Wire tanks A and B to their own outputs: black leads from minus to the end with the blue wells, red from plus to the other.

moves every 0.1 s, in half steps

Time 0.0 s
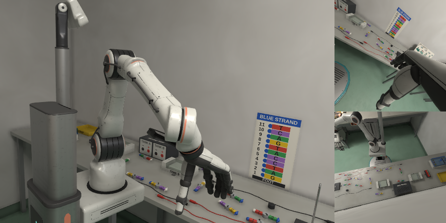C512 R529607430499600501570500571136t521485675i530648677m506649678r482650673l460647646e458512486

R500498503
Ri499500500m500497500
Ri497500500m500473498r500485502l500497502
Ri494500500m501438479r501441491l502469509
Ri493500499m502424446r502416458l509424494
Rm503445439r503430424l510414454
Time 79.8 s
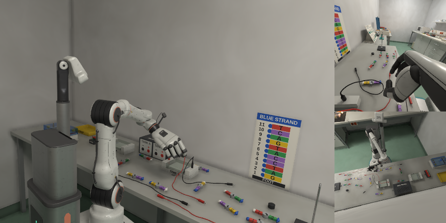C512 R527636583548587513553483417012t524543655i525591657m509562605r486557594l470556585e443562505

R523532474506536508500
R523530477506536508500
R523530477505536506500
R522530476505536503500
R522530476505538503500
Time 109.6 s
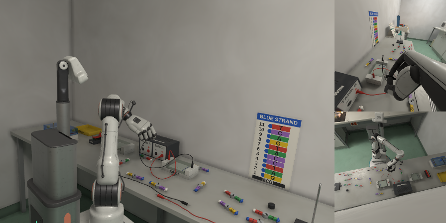C512 R481634639539586533577490437000t525552654i526578657m509564589r486561580l469559572e441566534

R477586561489492499500
R486586564490494497500
R493588566493496498500
R498588565494498499500
R500580558497498500500
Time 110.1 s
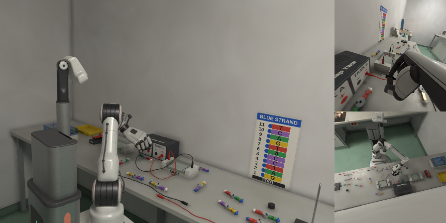C512 R477658656540588526579481441000t525552654i526578656m509564589r486561580l469559572e437577558

R502560544499498498500
R501534527
R503512510
R503500500
Rt501509495i502490494
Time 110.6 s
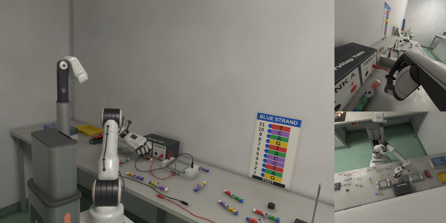C512 R477667663541588525579480442000t525552654i526578656m509564589r486561580l469559572e436583566

R502498499t501506497i501493496
R505502503t501504498i501495497
R513510510500500503500
R523518520
R533526530500500503500
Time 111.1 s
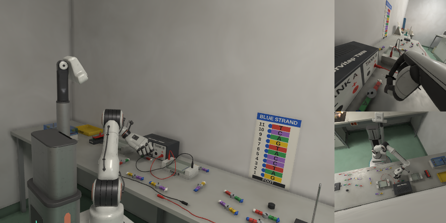C512 R479670666539588525579481442000t525551654i526578656m509564589r486561580l469559572e437585569

R534526534t500506498i501494497
R532518531498500501500t501507497i502493496
R525510526t501509497i502492496
R516502518t501510496i502491495
R507498509t501511495i501489494
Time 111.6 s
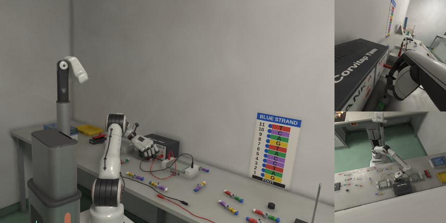C512 R487675674538589523579481442000t525552654i527578656m509564589r486561580l469559572e440593576

R502496503t501510495i501490494
Rt501506498i501493497
Rt501504499i501495498
hold
Rt500504498
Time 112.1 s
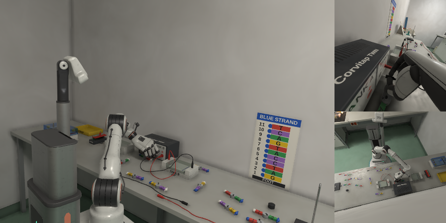C512 R487675675538589524579481442000t525551655i526578657m509564589r486561580l469559572e440593576

R502496503
R504496505
R504498505
hold
R503498500
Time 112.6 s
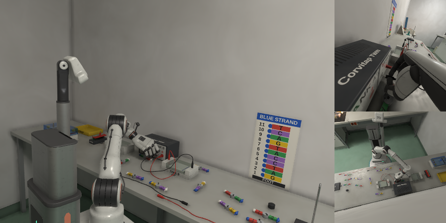C512 R488675676538589524579481442000t525551655i526578657m509564589r486561580l469559572e440594577

R504498502
R504498502
hold
hold
R500498497
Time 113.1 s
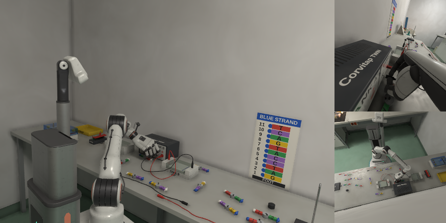C512 R489675677538589524579481442000t525551655i526578657m509564589r486561580l469559572e441595578

hold
hold
hold
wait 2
R500494500497506502500
R498492501492510506500t501509496i501492496m500500501r500500501l501500501
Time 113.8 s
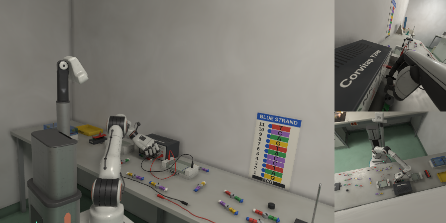C512 R488674677538590521578481440000t525551655i526578657m509564589r486561580l469559572e441596579

R498494504489512509500t502514493i503487492
R501496504491510507500t503518491i504483490
R502498503494506505500t503520489i504480487r499500499
R502498503t503523487i505478485l500500499
R505498503t504526485i506475483
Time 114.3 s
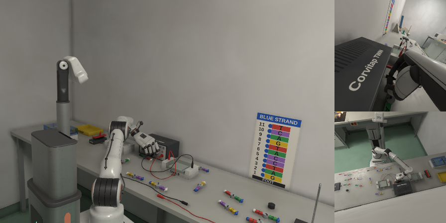C512 R488674678534593513575481436000t525552654i526578657m509564590r485561580l469559573e442604585

R507498505t504528483i506473480m500500499
R507498505
hold
hold
hold
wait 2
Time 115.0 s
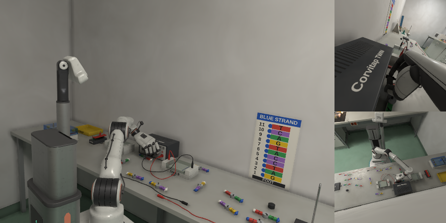C512 R489674678534593513575481436000t525553654i526578657m509564589r485561580l469559572e442605585

R505496503
R508496507502502499500
R509496508502504499500
R510496510502504499500
R510494510502504499500
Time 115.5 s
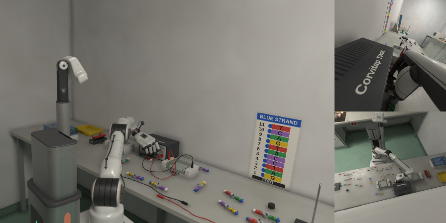C512 R490674680535593513573481434000t523553653i526579657m509564589r485561580l469559572e442608587

R511494511
R511494511502502499500
R514494512502504499500
R514494512
R515494513502502499500
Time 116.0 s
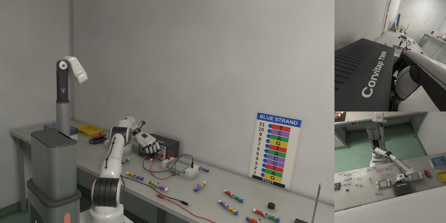C512 R490674681536593512570482431000t520555652i526579657m509564589r485561580l469559572e443613590

hold
hold
R513494507499498498500
hold
hold
R507494502t508520490i505477486
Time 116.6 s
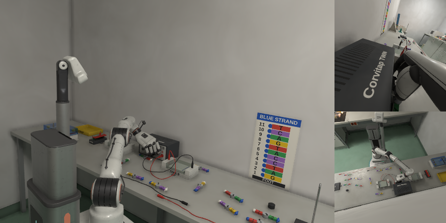C512 R491674682536593512570482431000t518555652i526579657m509564589r485561580l469559572e443615590

R503496498t503507497i502492496
R500496497t500499500i500501500
R500496497
R500494497t500498500i500502500
R499492496500500500500t500497500i500502500
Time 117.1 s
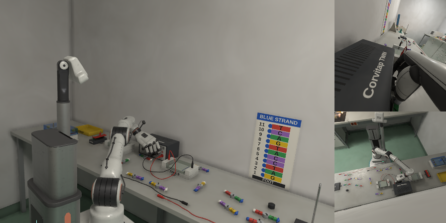C512 R491674682536592512570481431000t518553653i526582657m509564589r485561580l469559572e443613590

R495480494506500495500t501494500i499506499m500499503r500499502l500499502
R490464490511498491500t503491501i498509499m500499508r500498506
R484444482515496490500t504493501i499507499m500499508r500498505l501497507
R480428475515494490500t504496502m499500509r500498509l501499504
R478414462511494494500t503498501m499500508l501498507
